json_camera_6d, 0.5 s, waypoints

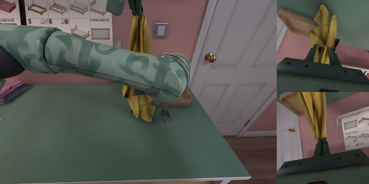R -5 -233 323, 8 -3 100, -100 -6 8, 3. L 28 -10 413, -11 8 99, -99 9 -11, 39. Base. Head 0 36. Camera 479, 0 -81 -58
{"right": {"position": [-0.005, -0.233, 0.323], "rotation": [-0.059, 0.998, 0.036, -0.995, -0.062, 0.077], "gripper": 0.003}, "left": {"position": [0.028, -0.010, 0.413], "rotation": [0.099, 0.993, -0.067, -0.989, 0.091, -0.113], "gripper": 0.039}, "base": [0.000, 0.000, 0.000], "head": [-0.001, 0.621]}

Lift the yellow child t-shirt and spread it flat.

{"right": {"position": [-0.005, -0.233, 0.323], "rotation": [-0.060, 0.998, 0.038, -0.995, -0.063, 0.078], "gripper": 0.001}, "left": {"position": [0.026, -0.009, 0.420], "rotation": [0.097, 0.993, -0.065, -0.990, 0.090, -0.109], "gripper": 0.039}, "base": [0.000, 0.000, 0.000], "head": [-0.001, 0.624]}
